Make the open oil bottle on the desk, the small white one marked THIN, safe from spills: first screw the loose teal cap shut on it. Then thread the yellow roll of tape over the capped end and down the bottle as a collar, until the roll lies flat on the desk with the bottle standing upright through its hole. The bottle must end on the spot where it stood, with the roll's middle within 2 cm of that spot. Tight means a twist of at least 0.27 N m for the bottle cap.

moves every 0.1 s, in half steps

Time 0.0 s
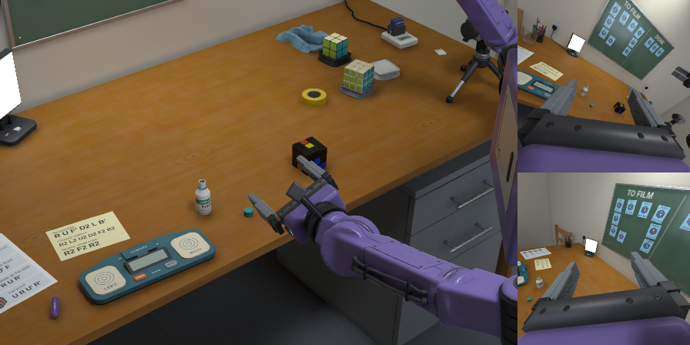C535 R550675685402507516512460591094e655737679 L510715545451507587578460548094e587686434

hold
R494510492507500495500 L500508506493504496500
R483524477516498485495e516468512 L499522513481508491497
R467544458528496474500e519446521 L497534519469510487500
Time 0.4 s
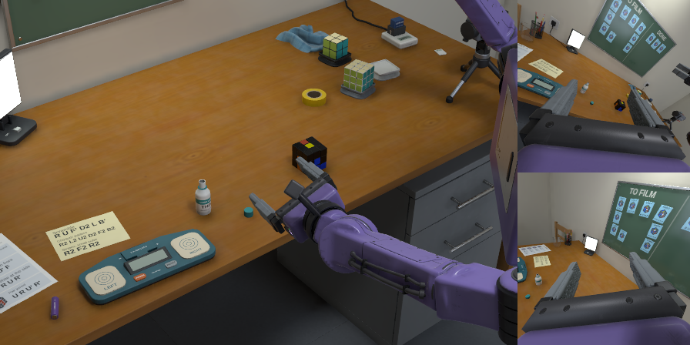C535 R548676683402510516510455589089e656736680 L510716546453512588579461548091e586683435

R455562445540492463496 L494542522462512483500
R444578430549488455500 L493546523460510482500
R436590421556484448496 L492546522459508483496
R431598411560478443500 L492548522461506484500
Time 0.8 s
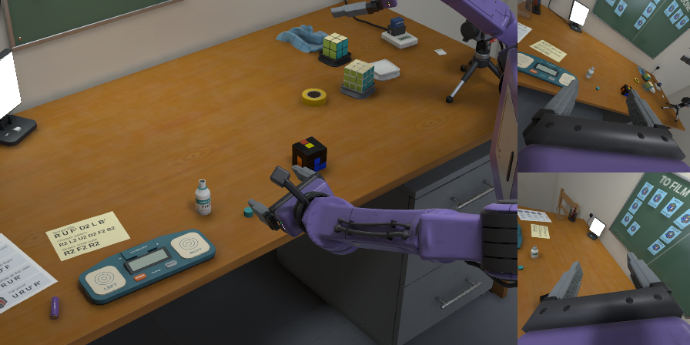C535 R540688673405529515492434575081e657724685 L510723550460534585578463551087e581666446

R428602406561472442496 L492548522462504488500
R428604403562468440500 L490548523464502490500
R428604403560462440497 L489550525467498492495
R431604403557458441500 L488550526468496494500
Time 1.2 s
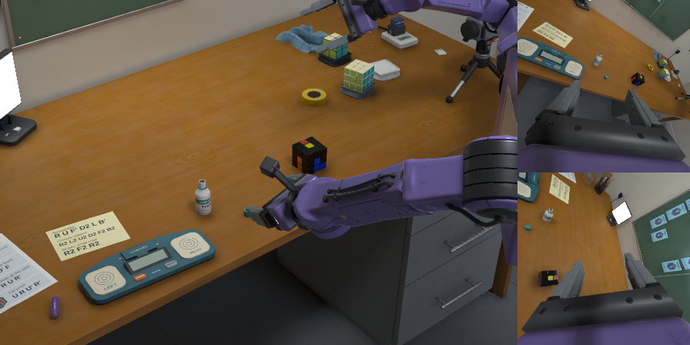C535 R529704658416552513459421546074e644706692 L508731553463551578577469556082e576654461

R431602403554454441496 L488552529471494496500
R432602404551450441500 L488552529472492499500
R434604405548446441496 L487556531473492500495
R435606407544442443500 L484558534473490503500
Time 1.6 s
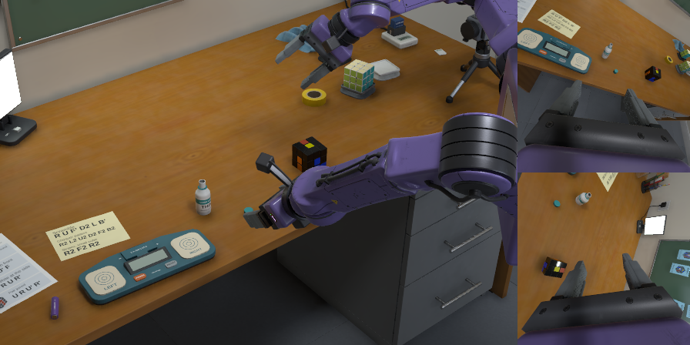C535 R518720644433573511428432510066e624687691 L506739558461563568574477563077e571652470

R437608408540440445496 L481562537475488507496
R440612411534436445500 L479566540477486512500
R441614412532434445496e358472419 L476568540480482514497
R446618416526430446500 L473566540484482518500
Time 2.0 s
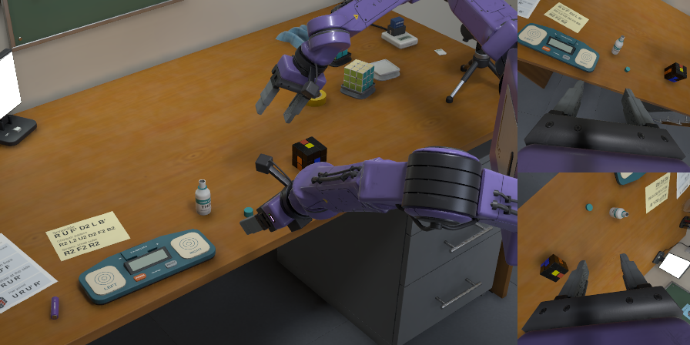C535 R509737630454588508414458472058e601677680 L503750564454569556570490571070e561664470

R450620420522428447496 L473562543491482519497
R454624425516426448500 L475558544497482521500
R457624431512426450500 L477552541503484521500
R462618438507430453500 L481546537506484521500
